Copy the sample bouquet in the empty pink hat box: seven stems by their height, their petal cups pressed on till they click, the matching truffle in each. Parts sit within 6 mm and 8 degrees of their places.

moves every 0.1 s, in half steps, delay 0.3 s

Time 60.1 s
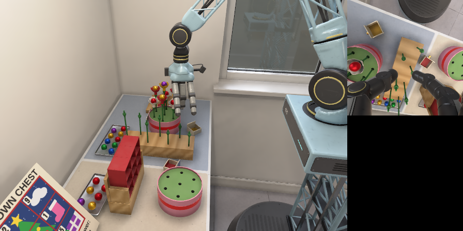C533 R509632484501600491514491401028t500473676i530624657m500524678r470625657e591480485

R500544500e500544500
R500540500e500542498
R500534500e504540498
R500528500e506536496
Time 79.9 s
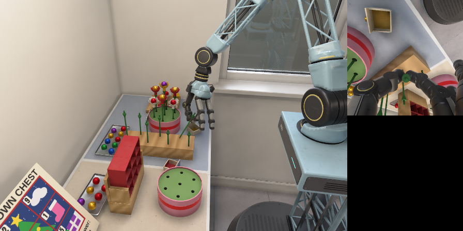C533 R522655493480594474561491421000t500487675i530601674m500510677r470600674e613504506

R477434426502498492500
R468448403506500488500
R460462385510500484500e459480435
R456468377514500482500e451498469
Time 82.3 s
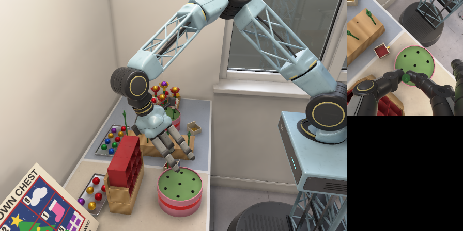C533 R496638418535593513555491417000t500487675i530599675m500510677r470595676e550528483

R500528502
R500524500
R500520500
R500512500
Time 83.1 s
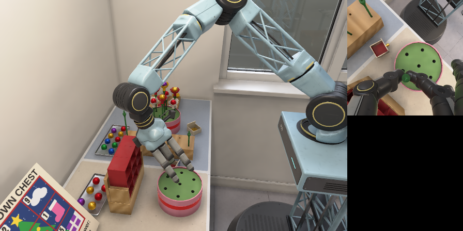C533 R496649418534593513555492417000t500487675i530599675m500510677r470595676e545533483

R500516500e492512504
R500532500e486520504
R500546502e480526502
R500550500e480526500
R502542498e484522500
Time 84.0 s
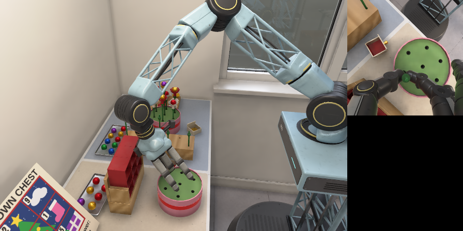C533 R496660418535593513555491417000t500487675i530599675m500510677r470595676e541539483

Rm500500499
Rt500499499m500500499
Rt500497500i500502499m500503500r500502499
Rt500492500i500509494m500507500r500511495
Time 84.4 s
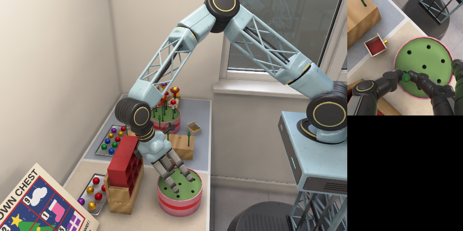C533 R496662418534593513555492417004t500485676i530599675m500513678r470595676e540539484

Rt500489500i500514491m500510500r500516491
Rt500491500i500515490m500509500r500516490
Ri500515489r500515490
Ri500511491r500511493
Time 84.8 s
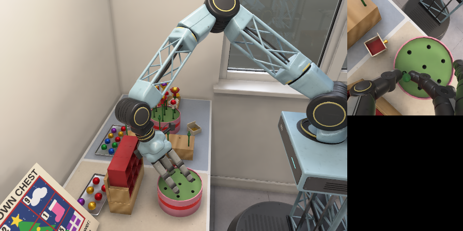C533 R496662418534593513555492417013t500481676i530604672m500517678r470602673e540540484

Ri500507494r500508494
Ri500504497r500506495
Ri500502498
Ri500501499
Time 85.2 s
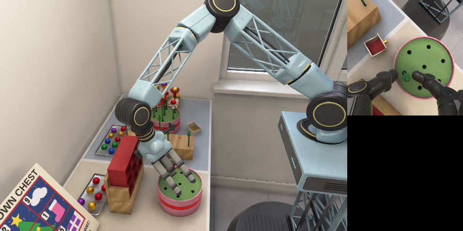C533 R496662418534593513555492417027t500474676i530621660m500524678r470620661e540540484

hold
R500496500
R500476500
R500452500
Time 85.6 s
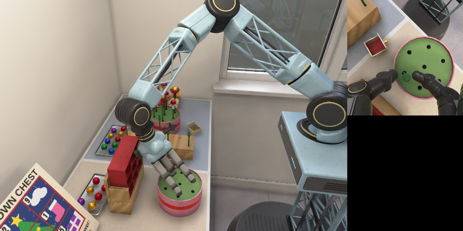C533 R496662418534593513555492417028t500474676i530622660m500524678r470624657e540540484

R502426500
R502412502e534458501
R508420514e538460509
R517438532500502500500e544464521
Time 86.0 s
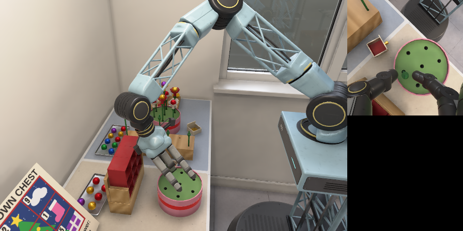C533 R496655418534593513555492417028t500474676i530621660m500524678r470624657e542537483

R529460557498504504500
R539476575494506508500
R542486585492506510500
R540494585492506512500
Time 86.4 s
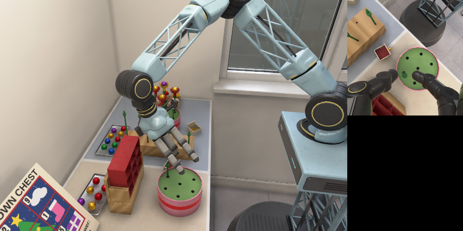C533 R498640422533594513555492417028t500474676i530621660m500524678r470624657e551528485

R538500583492508512500e589470558
R538506585492508512500e593460534
R538512591492508512500e596440496
R540518591492508514500e595428468
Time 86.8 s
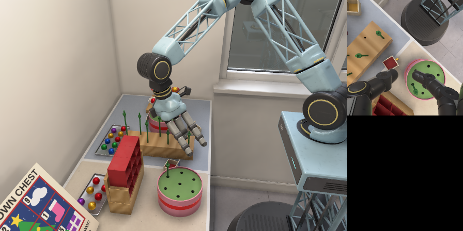C533 R507638440525596506552492415028t500474676i530621660m500524678r470624657e569518496

R540526591490508516500e586446482
R534534585490508518500e574474511
R523538558492508518500e554496527
R511534528494508516500e532502521
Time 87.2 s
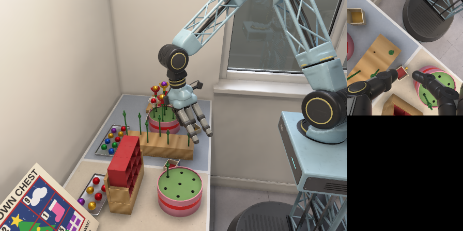C533 R515641458516599499548491413028t500474676i530621660m500524678r470624657e588507497

R504520508
hold
hold
R500520498
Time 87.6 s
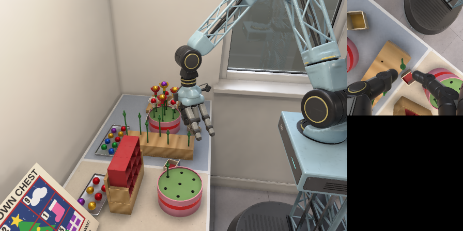C533 R519648468505600492544491410028t500474676i530621660m500524678r470624657e600505501

R500540498498500502500
R498556500
R500558500500500500500t500501500m500499500
R500552500t500504500m500496500
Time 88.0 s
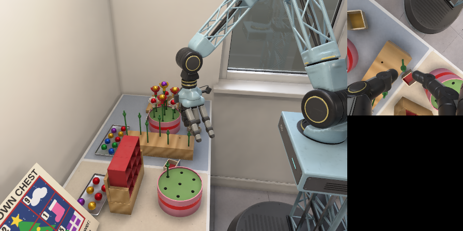C533 R519651468504600492544491411028t500474676i530621660m500524678r470624657e599505501

R500538500
R500520500t500504500m500496500
Rt500503499i500503498m500495498r500499501
Rt500501500i500503497m500499500r500501500
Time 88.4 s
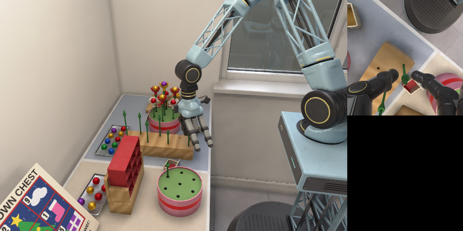C533 R518662468504600492544491411024t500475676i530621660m500522678r470624657e592511505

Rt500501500m500498500r500499500
Rt500506498i500497502m500492497r500497502
Rt500502501i500501499m500499501r500501499
Rt500503501m500498502
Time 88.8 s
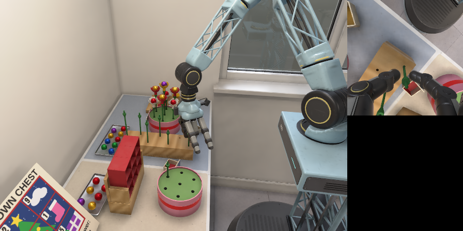C533 R518664468504600492544491411017t500478675i530623658m500519677r470625657e590512505

Rt500502501r500506495
Rt500504500m500496500
Rt500505500m500494500
Rt500505500m500494500
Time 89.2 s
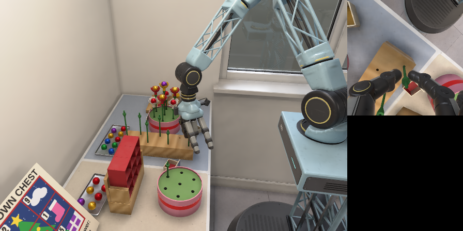C533 R518664468504600492544491411011t500481676i530624658m500516678r470622660e590512505

Rt500505500m500498500
Rt500503499i500500501m500493497r500499500
Rt500508496i500494505m500484492r500496503
Rt500513493i500493506m500476487r500493506
Rt500514493i500490508r500492506
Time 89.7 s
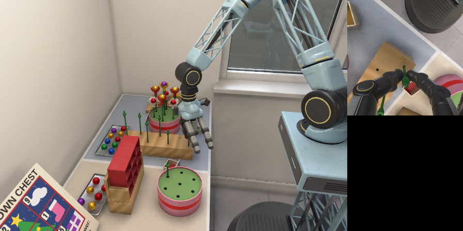C533 R518664468504600492544491411003t500486676i530624657m500512679r470625657e590512505

Ri500494504m500477489r500492506
Ri500496503r500492506
Ri500499501r500492505
Ri500501499r500492505
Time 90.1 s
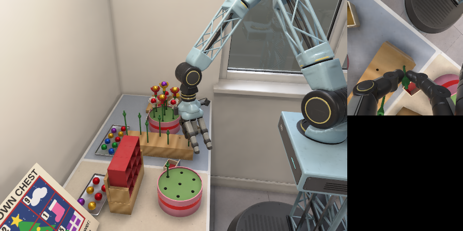C533 R518664468504600492544491411000t500487675i530614666m500510678r470618662e590512505

R500496500r500492505
R500476500r500492505
R500452500i500496502r500492504
R502434500i500495503r500493503
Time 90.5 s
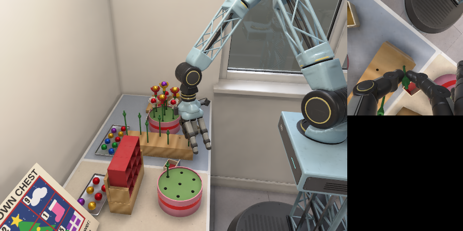C533 R518664468504600492544491411000t500487675i530608670m500510678r470608669e590512505

R500424500i500494503r500495502
R500416498i500495503r500497502e552468481
R500412490
R503424460i500496502
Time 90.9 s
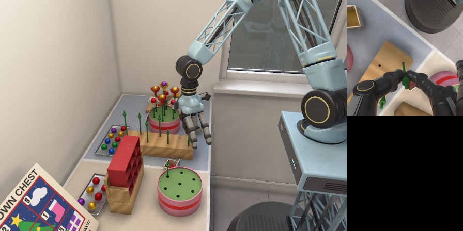C533 R518655468504600492544491411000t500487675i530605672m500510678r470598675e596507503

R503438424i500498501r500499500
R504456392
R506466376i500499500
R508480368
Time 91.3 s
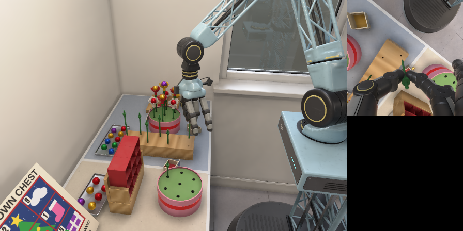C533 R519638465503600492544491410000t500487675i530600675m500510678r470595676e606500496

R508488368
R506500376i500497501
R504510388
R501524420
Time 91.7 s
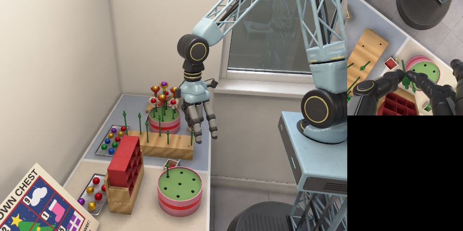C533 R520630441504600493544492410000t500487675i530598675m500510678r470594676e604494483

R501532454
R500524482
hold
hold
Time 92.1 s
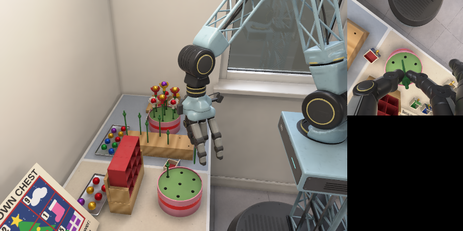C533 R521632418504600493544492410000t500487675i530595676m500510678r470595676e595494475

hold
R500518502498500502500
R500536500
R500542500498500500500
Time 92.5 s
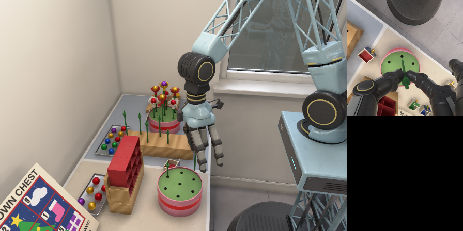C533 R521635415504600492544491410000t500487675i530595676m500510678r470595676e592495475

R500536500
R502530502
R502528502
R500526500
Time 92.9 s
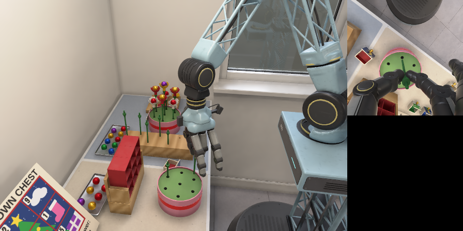C533 R521641415504600491544490411000t500487675i530595676m500510678r470595676e588497476

R500522500
R500512500
hold
R500500500
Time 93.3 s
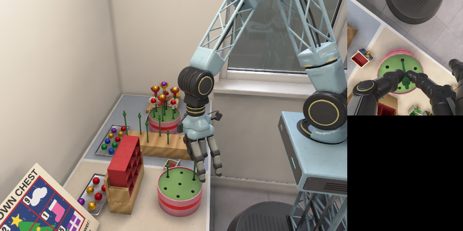C533 R521648416504599490544490411000t500487675i530595676m500510678r470595676e584500477

hold
R500502500
R500516500
R500532500
R500546500
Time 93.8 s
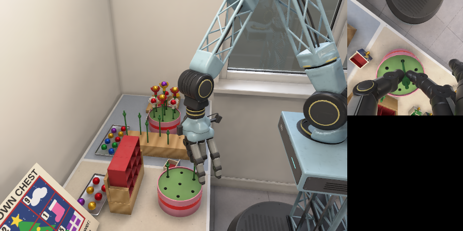C533 R521649416504599491544490411000t500487675i530595676m500510678r470595676e582500477

R500550500
R500540500
R500528500t500510496m500482492
R500514500t500503499m500494498
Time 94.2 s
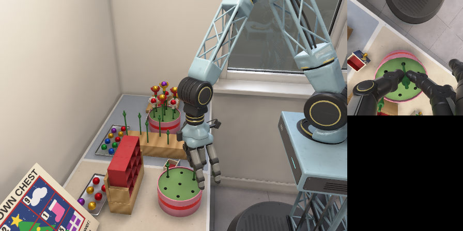C533 R521657416504599490544490411000t500487675i530595676m500510678r470595676e578503477

Rt500499500m500501500
R500500500
Rt500499500
Rt500499500m500500499
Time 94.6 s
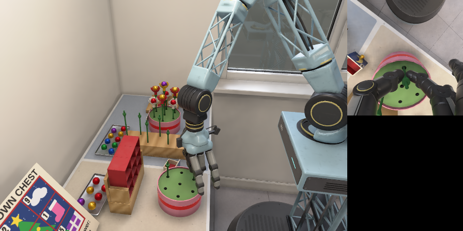C533 R521662415504599490544490411001t500487675i530595676m500511678r470595676e572506477

Rt500497500m500502500
Rt500492500i500510495m500508500r500510495
Rt500489500i500517491m500511500r500519489
Ri500517490m500510500r500520488
Ri500516489r500518488
Ri500513490m500502500r500511492
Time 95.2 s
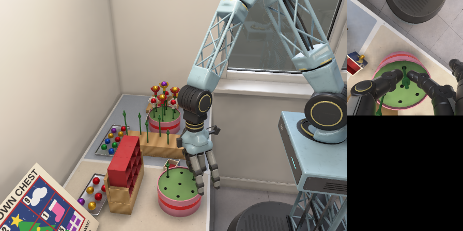C533 R521662415504599491544490411009t500482676i530597675m500515678r470597675e573506476

Ri500510492r500507494
Rr500504496
hold
Ri500502499
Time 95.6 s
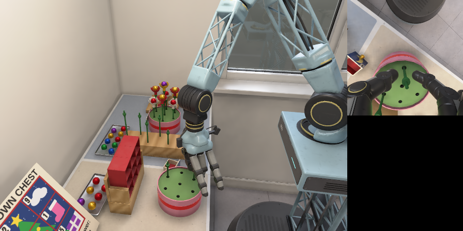C533 R521662415504599491544490411027t500474676i530618662m500525678r470620661e573506476

hold
R500496500
R500474500
R500448500i500502498e540480511
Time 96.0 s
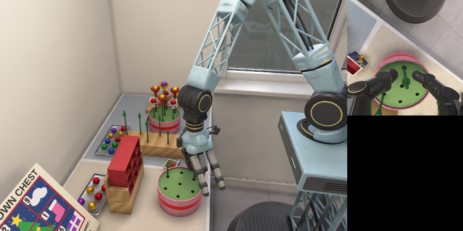C533 R521662415504599491544490411028t500474676i530625657m500524678r470624657e573506476

R502422502
R498410506
R490418522
R479440544500504500500
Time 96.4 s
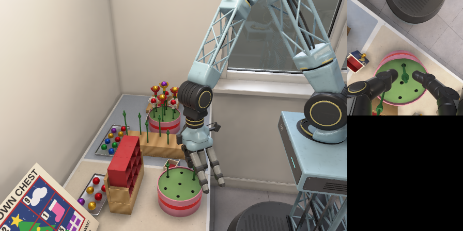C533 R521656415503600491544490411028t500474676i530623659m500524678r470624657e577503477

R463464579500514498500
R450480605500522498500
R444494619500528498500
R444502621500530500500
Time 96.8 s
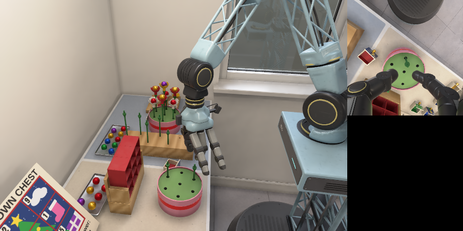C533 R519640420503600491543491410028t500474676i530623659m500524678r470624657e590497478

R446510619502532500500
R448518619502532500500
R450528611502532500500e479532544
R456536599502528500500
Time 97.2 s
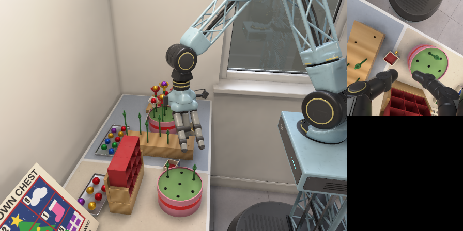C533 R508638443502599490526489404028t500474676i530623659m500524678r470624657e592500487

R471542567502520500500
R483540534504510500500
R494524510
R498508502
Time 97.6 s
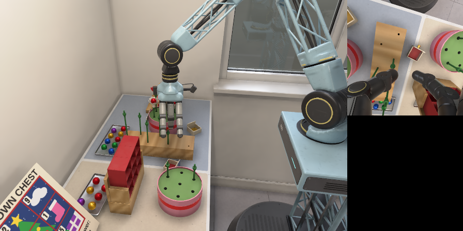C533 R498643466501599489503489401028t500474676i530623659m500524678r470624657e589506496

hold
R500500498500500502500
hold
hold
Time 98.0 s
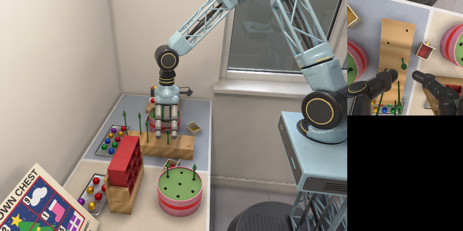C533 R495649471500600491499491400028t500474676i530623659m500524678r470624657e585509498

R502518500
R502540498
R502556498
R500558500t500501500i500502498m500498500
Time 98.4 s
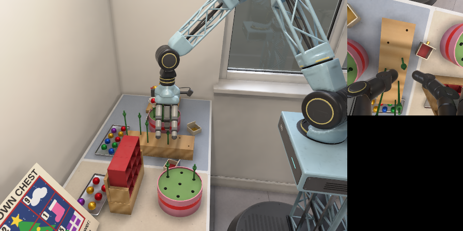C533 R495649471500600491499491400028t500474676i530623659m500524678r470624657e585509498

R502550500t500504500m500495500
R500538500m500495500
R500520500t500501500m500499500
R500506500t500504499i500501499m500494498r500499501
